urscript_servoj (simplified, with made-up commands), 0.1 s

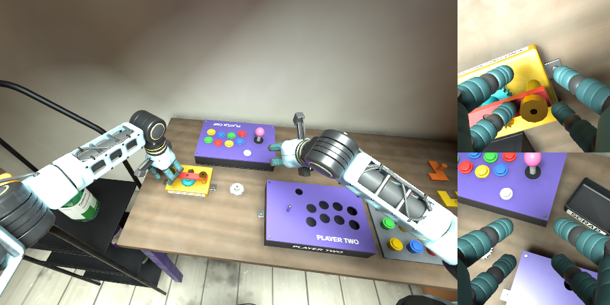R joints 17 49 -30 132 25 -81 136, 492 -209 218, 65 4 -76, 6 -100 0, 33, tips 19 -25 131, 19 24 131, -19 24 131, -19 -24 131. L joints 61 23 -73 66 64 -83 -85, 550 145 81, 0 0 -100, 58 81 0, 32, tips 18 24 131, 19 -25 131, -19 -24 131, -19 25 131. Torso joints 786. Base. Head -7 50. Camera 130 -10 681, 63 -8 -77, -12 -99 0
right: servoj([0.2892, 0.8595, -0.5200, 2.3009, 0.4327, -1.4138, 2.3746])
right: rq_move(181)
right: set_thumb([0.019, -0.025, 0.131])
right: set_index([0.019, 0.024, 0.131])
right: set_middle([-0.019, 0.024, 0.131])
right: set_ring([-0.019, -0.024, 0.131])
left: servoj([1.0582, 0.4099, -1.2791, 1.1557, 1.1110, -1.4450, -1.4848])
left: rq_move(181)
left: set_thumb([0.018, 0.024, 0.131])
left: set_index([0.019, -0.025, 0.131])
left: set_middle([-0.019, -0.024, 0.131])
left: set_ring([-0.019, 0.025, 0.131])
set_torso([0.786])
set_base([0.000, 0.000, 0.0000])
set_head([-0.1199, 0.8786])

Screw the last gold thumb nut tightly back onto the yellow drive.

right: rq_move(180)
right: set_middle([-0.019, 0.024, 0.132])
left: servoj([1.0109, 0.3727, -1.2020, 1.1578, 1.0382, -1.4878, -0.7725])
left: set_ring([-0.019, 0.024, 0.131])
set_base([0.000, 0.000, -0.0001])
